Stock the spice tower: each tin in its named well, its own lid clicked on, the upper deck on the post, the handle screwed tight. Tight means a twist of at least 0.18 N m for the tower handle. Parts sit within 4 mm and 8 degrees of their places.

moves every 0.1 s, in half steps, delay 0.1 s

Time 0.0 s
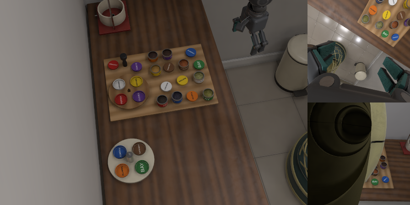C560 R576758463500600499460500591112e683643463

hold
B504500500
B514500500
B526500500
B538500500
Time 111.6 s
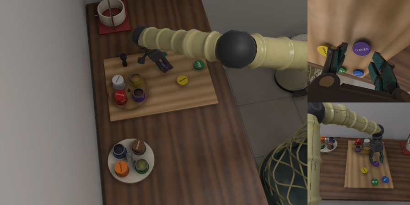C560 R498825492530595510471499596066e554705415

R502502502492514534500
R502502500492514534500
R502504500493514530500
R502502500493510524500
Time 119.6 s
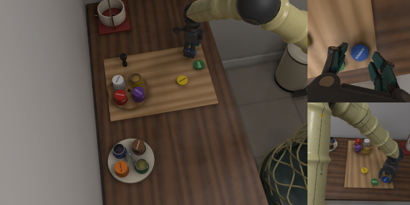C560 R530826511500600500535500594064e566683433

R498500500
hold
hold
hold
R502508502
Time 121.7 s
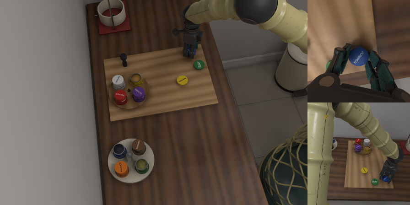C560 R528827509500600500536500593048e566684430

R448478416500506500500e508512416
R444486411500506500500e506516418
R442490409500506500500e507520424
R442492407498506500500e509520428
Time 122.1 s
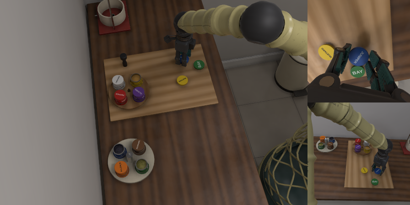C560 R517822491500600501540499592048e568687411

R442492409498506500500e509522432
R442492409e509522434
R442494409500504502500e509524438
R442492409500506502500e511524442
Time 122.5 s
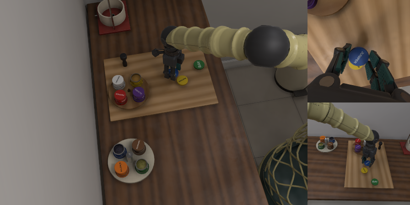C560 R504821471501600500543499590048e570693396

R444492407500506500500e510528446
R442492409500506500500e508528450
R442492409498506502500e506528454
R442492409498506502500e506530458
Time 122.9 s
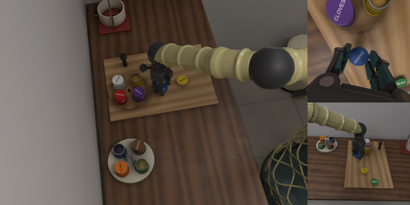C560 R491819451501600501547499588048e571699385

R442492409e506530462
R442494409500504500500e501516482
R442492409500506500500e498506496
R442492411498506502500e496516490
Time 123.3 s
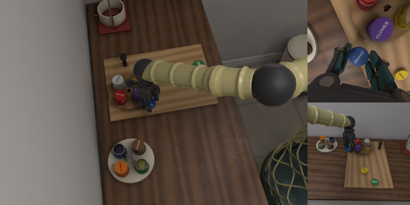C560 R478818431501600501551499586048e572704379

R442494409498506502500e494516494
R442494407500506502500e490512504
R442492411500506502500e488522497
R442492411498506502500e485538487
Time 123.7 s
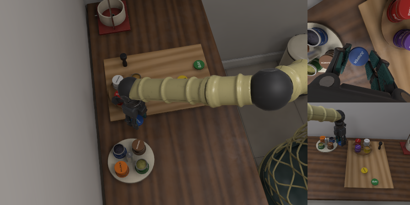C560 R466816411500600501555499584048e570709378

R442496409498504500500e483546487
R446500413498504500500
R457506432498504502500
R470508455
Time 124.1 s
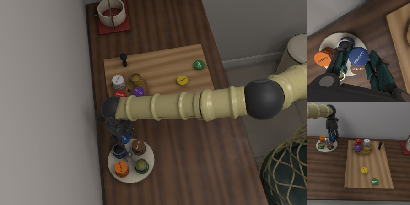C560 R454816391501600501558499582048e566719376

R485506477500502502500
hold
hold
hold
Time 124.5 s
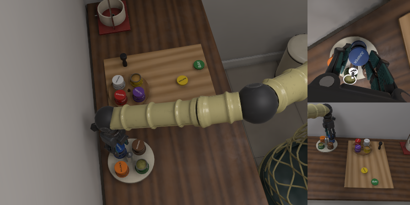C560 R451817387500600501559500581048e565721376

hold
hold
R498512500
R496524500
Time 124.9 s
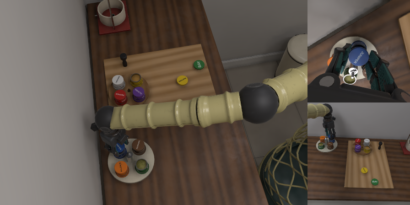C560 R451818387500600501559500581048e564722376

R498528500
R500524500
R502522500
R502520500
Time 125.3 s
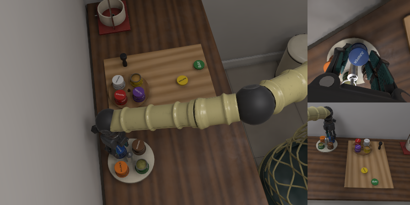C560 R450823387500600500559500581048e563724376

hold
hold
R500508498e500508494
R500500498e502504494
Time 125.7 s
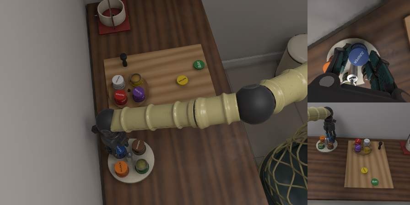C560 R450823387500600500559500581048e563724376

Re502502496
R502498500
hold
hold
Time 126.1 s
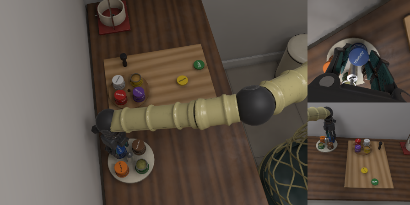C560 R450823387500600500559500581048e563724376

R500500498500500500516
hold
hold
R500498500
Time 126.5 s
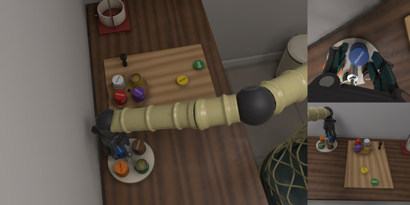C560 R450823387500600501559500581064e563724376

R502494502
R506478506
R513462513
R532458538
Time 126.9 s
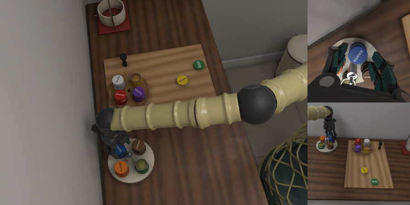C560 R451820388500600500559500581064e564723376

R553466560e532444495
R565482577e530434511
R570498583e525428527
R572506585
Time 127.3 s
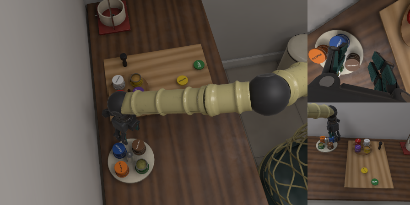C560 R464815404499600500559500581064e571706378

R572508583
R572508583
R572508583e515460523
R570508585e513464525
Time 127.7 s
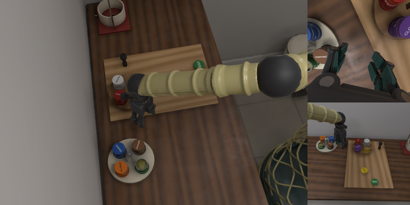C560 R480817422499600500559500581064e575695384

R570508585e511464531
R572508583500500498500e508466534
R572506583e506466536
R570506583e506466542
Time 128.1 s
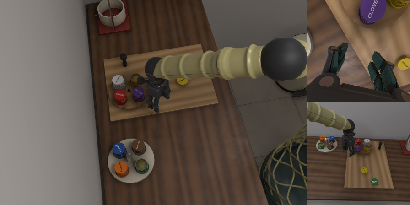C560 R495818441500600500558501581064e577687392

R570508583e504468546
R570508583e504470550
R570508583e502470552
R570508583e501472558
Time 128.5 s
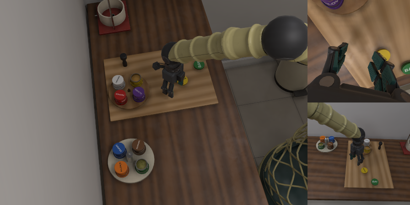C560 R511820459500600500559500581064e578680404

R570508583e501472562
R570508585e501474564
R570508583e501476568
R570510581e501480572
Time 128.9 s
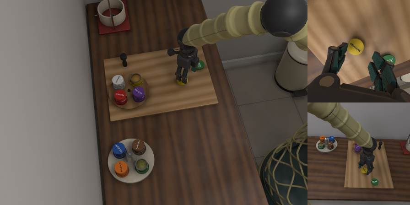C560 R526822478500600500559500581064e579673419

R567514577e501482574
R553516562e497490562
R536516542e496496544
R517508521e495502520
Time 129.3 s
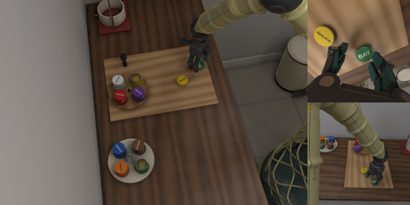C560 R538826492500600500559500581064e579670434

R506502506e498502502
Re498502496
hold
hold
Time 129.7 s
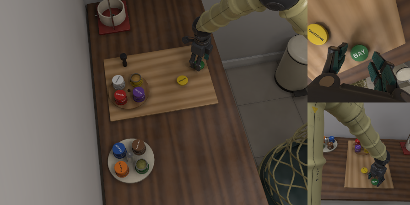C560 R538826493500600500559500581064e578671434

R500508502
R500516504
R500522502
R500522500
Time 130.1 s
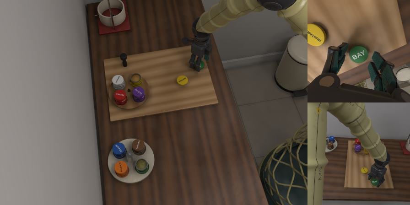C560 R538830493500600500559500581064e576672437

R500512500
hold
hold
hold
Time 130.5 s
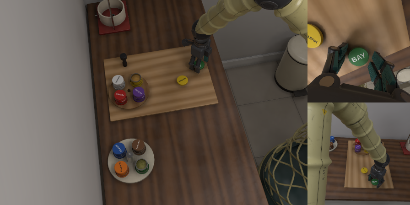C560 R538831493500600500559500581064e575673438

hold
R500500498500500500471
hold
R500498500
hold
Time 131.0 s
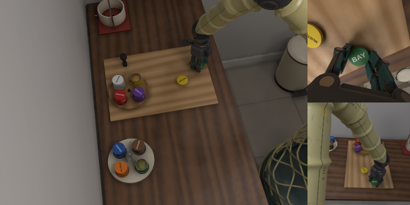C560 R538831493500600500559500581049e575673438

hold
hold
R500488496
R496468490
R485454469e523488443
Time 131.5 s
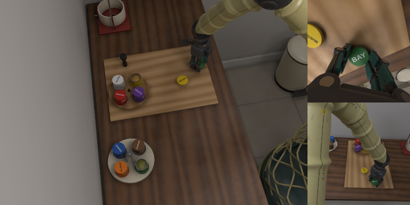C560 R538830493500600500559500581048e577671435

R471452441e522494417
R458462418e518502407
R448478408e514512411
R448492404e510518418
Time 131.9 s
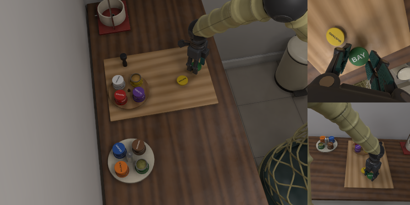C560 R531820479500600501559499581048e581672416

R448496404e509520424
R448494402e509520428
R448494402e511522430
R448494402e511524434
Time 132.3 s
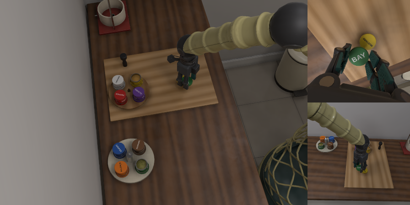C560 R519819458501600501559499581048e584677399

R448496404e511526438
R448494404e509528440
R448496402e508516462
R448494402e505504486
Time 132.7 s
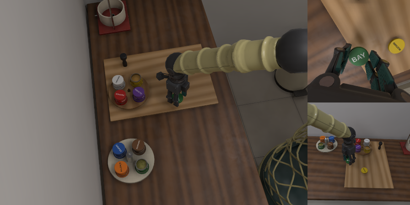C560 R508818436500600501559499581048e586683386

R448494404e500500502
R448494406e496500508
R448494404e494506500
R448496402e490512498
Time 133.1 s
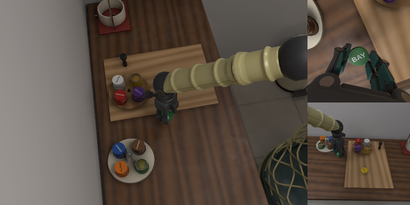C560 R496817415501600501559499581048e585684385

R448496402e486516493
R446494403e487524485
R448494404e482524493
R448498402e480530491
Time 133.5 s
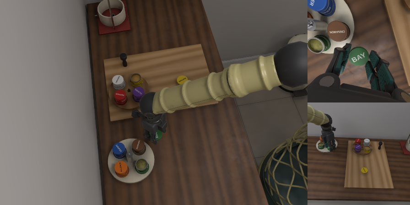C560 R485816393501600501559499581048e582689382

R448498404e479538483
R456504416e474534493
R467510436e476524503
R480508463e484516501
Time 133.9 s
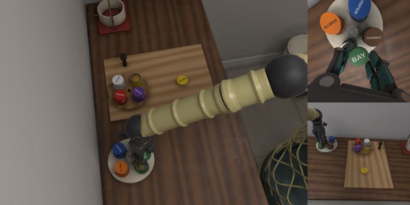C560 R475816374501600501559499581048e577697380

R493504486e494508500
Re500500502
hold
hold
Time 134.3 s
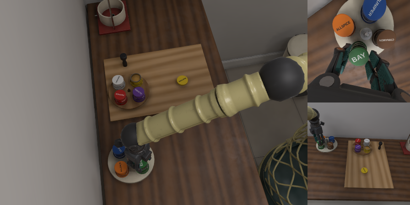C560 R473817371500600500559500581048e576698380

hold
R500512500
R500524500
R500520500
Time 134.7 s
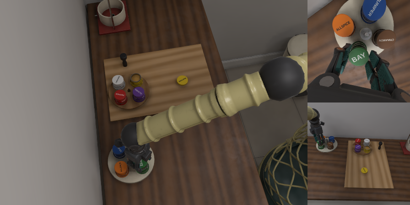C560 R473819371500600500559500581048e575699380

hold
R502508500
R502518500
R500524500
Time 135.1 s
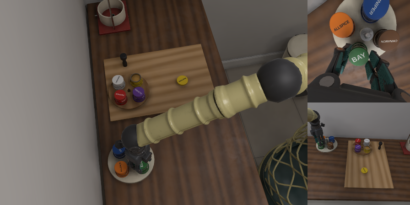C560 R473822371500600500559500581048e574700380

R500520500
R500518500
R500516500
R500510500500500500500
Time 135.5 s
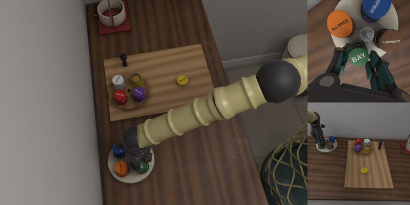C560 R473823371500600500559500581048e574701380

R500502500
R500500500
hold
hold
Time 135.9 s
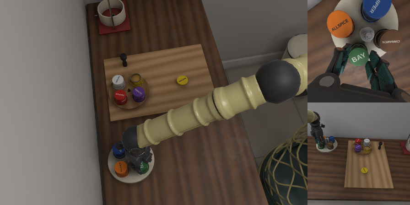C560 R473823371500600500559500581048e574700380

R500500500500500500515
hold
hold
hold
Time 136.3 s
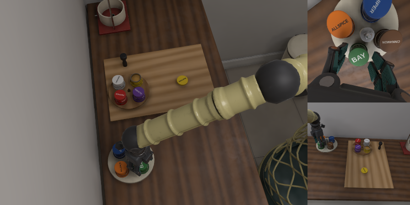C560 R473823371500600500559500581064e574701380

R502488502
R504470508
R513460529
R527462559
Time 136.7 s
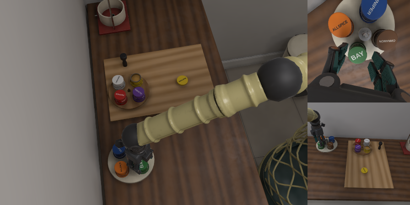C560 R474818373500600500559500581064e576696382

R536474582
R542490594
R544504596
R546510596
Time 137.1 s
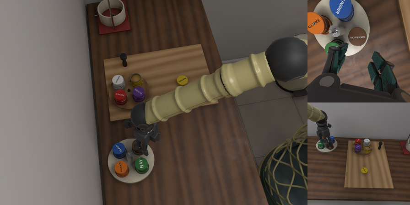C560 R483815393500600500559500581064e579685391

R546510598e506468542
R544508598
R544510596
R544510596
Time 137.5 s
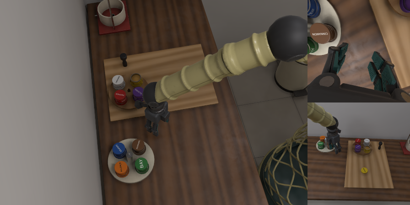C560 R492818414500600500559500581064e580678402

R546510598
R544508596
R544508596
R544508596
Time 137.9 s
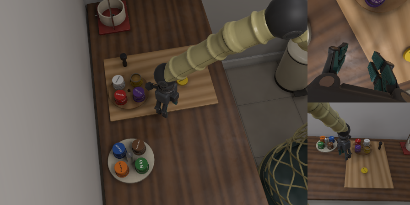C560 R502820436500600500559500581064e580673416

R546510598
R544510596
R544512596
R544514594
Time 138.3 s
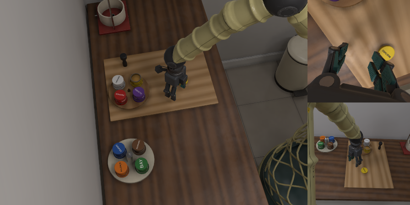C560 R512823457500600500559500581064e580669432

R538516582
R527518559
R516514535
hold
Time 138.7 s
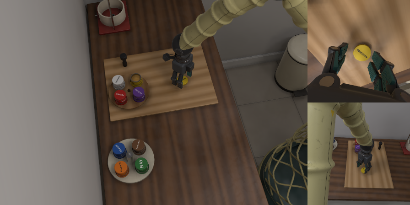C560 R518826471500600500559500581064e580669443

hold
hold
hold
R500508502
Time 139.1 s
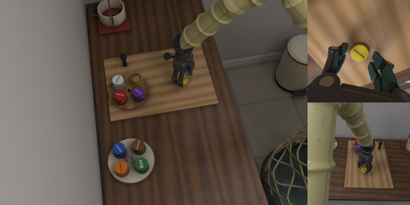C560 R518826471500600500559499581064e579669443

R500516504
R500522504
R500520502
R500512500
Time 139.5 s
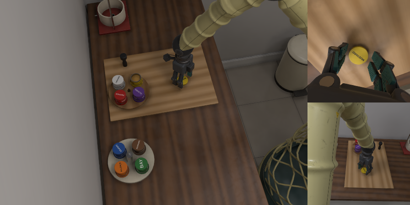C560 R518830472500600500559499581064e577671444

hold
hold
hold
hold
R500500498500500500471
